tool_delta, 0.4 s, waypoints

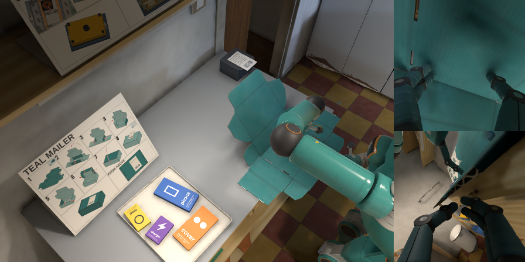R 491 1201 735, -99 -7 -14, -15 70 70, 4, tips 0 -11 145, 12 10 146, -12 10 146. L 360 1148 819, -15 99 8, -35 2 -94, 101, tips 0 60 145, 12 -58 146, -12 -58 147. Base. Camera 2008, -1 80 60, 100 1 0

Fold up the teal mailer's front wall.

R508490499500498500501t500501500i500500500m500500500 L502502511501500500485t500493502i500500500m500500500 B500500500
